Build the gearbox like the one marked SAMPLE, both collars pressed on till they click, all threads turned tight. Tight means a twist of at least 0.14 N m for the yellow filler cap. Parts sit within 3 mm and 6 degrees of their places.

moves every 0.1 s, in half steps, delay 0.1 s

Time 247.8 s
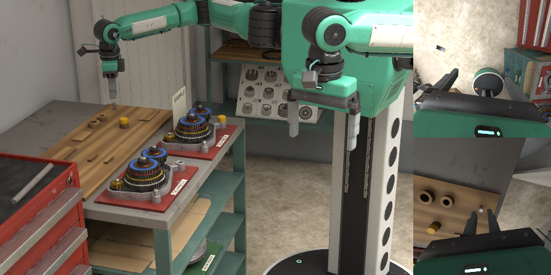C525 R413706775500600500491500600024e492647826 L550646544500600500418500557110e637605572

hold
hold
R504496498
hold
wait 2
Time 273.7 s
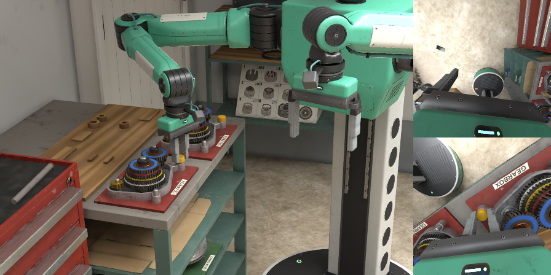C525 R474711663501600500434501424024e437644748 L550646543500600500418500557110e638606572

R497496500499500502510
hold
hold
hold
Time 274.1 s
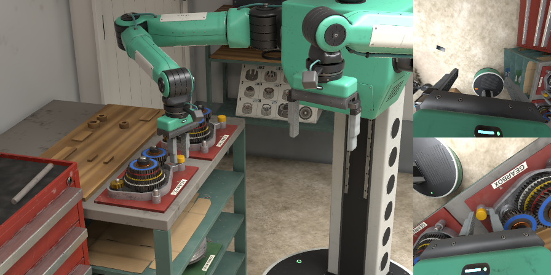C525 R474711662501600500434500425034e437644748 L550646543500600500418500557110e638606572

hold
R503500502
R503500502500492500500
R502500501502456501500
R502498501502418501500
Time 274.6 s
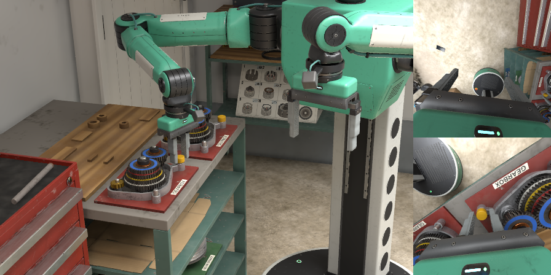C525 R474711663500600500440500420034e437644748 L550646543500600500418500557110e638606572

R502498501500400500500
R502498501500396500500e500494497
R502498501500398500500
R502498501502398501500
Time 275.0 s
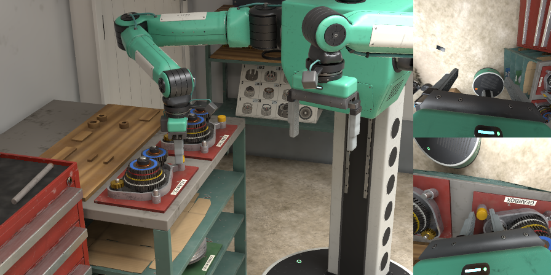C525 R474711663500600500510500401034e437644748 L550646543500600500418500557110e638605572

R502498501502398501500
R502498501500396500500e500494493
R502498501500396500500
R502498501500396500500
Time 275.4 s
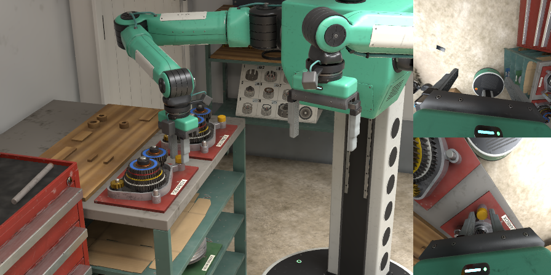C525 R474712663500600500577500437034e437643748 L550647543500600500418500557110e638606572

R502498501500396500500
R502498501502398501500e498492496
R502498501502398501500
R502498501501398498500
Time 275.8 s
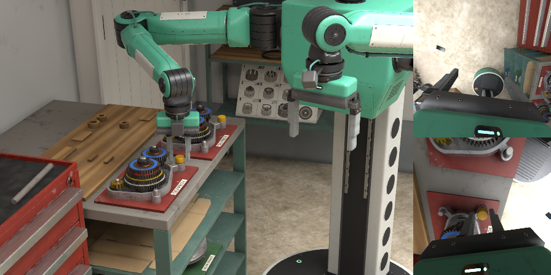C525 R474711663500600500599500510034e437642748 L550646544500600500418500557110e638606572

R502498501501398498500
R502498501500396500500
R502498501500396500500e499494494
R502498501502396501500
